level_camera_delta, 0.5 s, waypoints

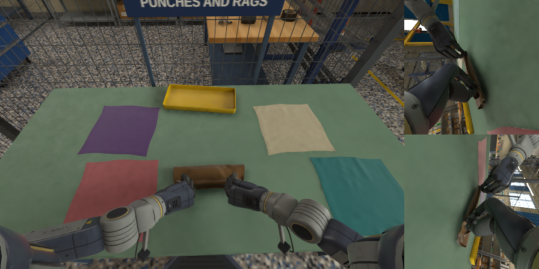R 107 568 230, -5 67 74, -100 -2 -5, 0, tips 15 38 125, 22 50 126, 5 51 126, -13 47 121, -28 49 110. L -61 564 221, -2 68 73, -100 2 -5, 0, tips 13 -39 124, 21 -50 126, 6 -50 126, -13 -47 122, -28 -49 109. Base. Head 0 52. Camera 1453, 0 79 61, 100 0 0

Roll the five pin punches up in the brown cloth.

R503501499500500500505t500494499i499512500m499509498r500514500l500515500 L497500500500500500508t502508500i499488500m497486500r500486500l499484501 B500500500
